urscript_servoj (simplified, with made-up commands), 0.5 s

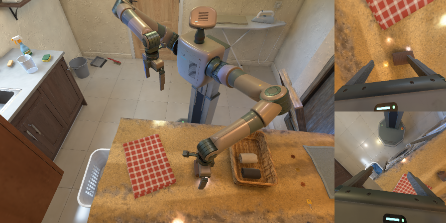R joints 133 12 -99 104 -49 82 -94, 442 39 290, 0 0 -100, 0 100 0, 128. L joints -36 122 18 95 115 -67 -24, 554 548 80, 1 0 -100, -63 -77 0, 122. Torso joints 845. Camera 903 728 1013, -40 -50 -77, -77 63 -1
right: servoj([2.3135, 0.2112, -1.7206, 1.8166, -0.8588, 1.4382, -1.6406])
right: rq_move(0)
left: servoj([-0.6322, 2.1241, 0.3164, 1.6623, 2.0007, -1.1664, -0.4210])
left: rq_move(12)
set_torso([0.845])

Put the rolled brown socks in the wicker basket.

right: servoj([2.3115, 0.2096, -1.7218, 1.8121, -0.8602, 1.4394, -1.6433])
left: servoj([-0.6261, 2.0817, 0.2506, 1.8723, 1.8719, -1.0509, -0.2560])
